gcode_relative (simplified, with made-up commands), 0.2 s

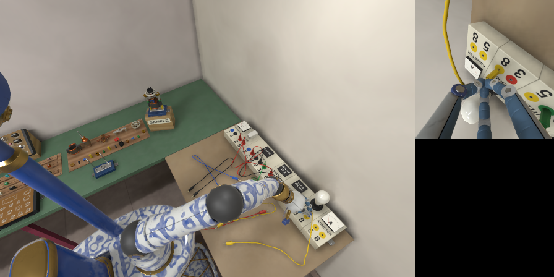R 694 -169 118, 52 -45 -72, 18 89 -42, 0, tips 0 -6 148, 4 4 149, -8 4 148. Base. Camera 233 -305 1052, 24 60 -76, 88 -47 -10

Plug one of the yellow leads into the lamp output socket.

G91 G1 X0.1 Y0.0 Z-1.2 A0.0 B0.0 C0.0 S9.3
M100 (thumb) 0.0 3.6 -2.0
M100 (index) -3.7 -2.1 -4.0
M100 (middle) 4.1 -2.1 -3.6
